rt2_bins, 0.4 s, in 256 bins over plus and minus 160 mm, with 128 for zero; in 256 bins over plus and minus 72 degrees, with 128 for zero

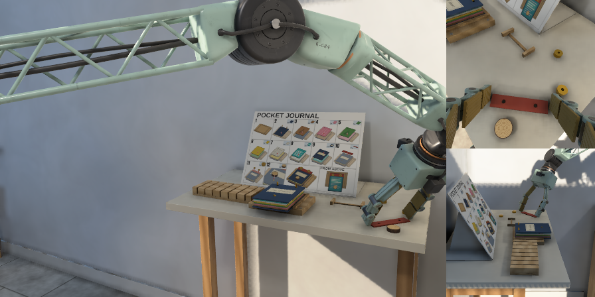R 937 -616 25, 42 40 -82, 69 -72 0, 119. Base. Camera -139 -732 423, 85 50 -19, 50 -87 -4

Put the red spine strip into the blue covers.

0 128 128 132 128 128 128 110 128 128 128
